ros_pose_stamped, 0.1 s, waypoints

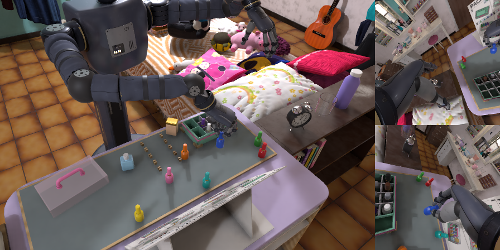R 657 32 155, 1 0 -100, 73 68 1, 7, tips 15 35 125, 23 57 126, 6 57 125, -10 41 59, -22 41 53. L 553 302 338, 0 0 -100, -100 0 0, 96, tips 15 12 123, 21 -106 124, 4 -106 125, -13 -107 122, -28 -104 102. Base. Camera 1075 -532 831, -53 51 -68, 67 74 3
right_pose: {position: {x: 0.6566, y: 0.0323, z: 0.1551}, orientation: {x: 0.400, y: 0.916, z: 0.002, w: 0.003}}
right_gripper: {position: 0.0072}
right_thumb: {thumb_x: 0.0152, thumb_y: 0.0348, thumb_z: 0.1245}
right_index: {index_x: 0.0234, index_y: 0.0569, index_z: 0.1255}
right_middle: {middle_x: 0.0060, middle_y: 0.0571, middle_z: 0.1255}
right_ring: {ring_x: -0.0099, ring_y: 0.0406, ring_z: 0.0589}
right_little: {little_x: -0.0218, little_y: 0.0406, little_z: 0.0531}
left_pose: {position: {x: 0.5528, y: 0.3015, z: 0.3384}, orientation: {x: 0.707, y: -0.707, z: 0.000, w: 0.000}}
left_gripper: {position: 0.0960}
left_thumb: {thumb_x: 0.0151, thumb_y: 0.0120, thumb_z: 0.1231}
left_index: {index_x: 0.0211, index_y: -0.1057, index_z: 0.1242}
left_middle: {middle_x: 0.0040, middle_y: -0.1062, middle_z: 0.1253}
left_ring: {ring_x: -0.0125, ring_y: -0.1069, ring_z: 0.1215}
left_little: {little_x: -0.0281, little_y: -0.1044, little_z: 0.1022}
base: {forward: 0.0000, left: 0.0000, turn_left: 0.000}

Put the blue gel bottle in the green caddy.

right_pose: {position: {x: 0.5868, y: 0.0815, z: 0.1724}, orientation: {x: 0.400, y: 0.917, z: 0.001, w: 0.001}}
right_gripper: {position: 0.0000}
right_thumb: {thumb_x: 0.0158, thumb_y: 0.0418, thumb_z: 0.1223}
right_index: {index_x: 0.0230, index_y: 0.0533, index_z: 0.1245}
right_middle: {middle_x: 0.0058, middle_y: 0.0538, middle_z: 0.1239}
right_ring: {ring_x: -0.0098, ring_y: 0.0420, ring_z: 0.0570}
right_little: {little_x: -0.0216, little_y: 0.0411, little_z: 0.0524}
left_pose: {position: {x: 0.5530, y: 0.3008, z: 0.3383}, orientation: {x: 0.707, y: -0.707, z: 0.000, w: 0.000}}
base: {forward: 0.0002, left: 0.0000, turn_left: 0.000}
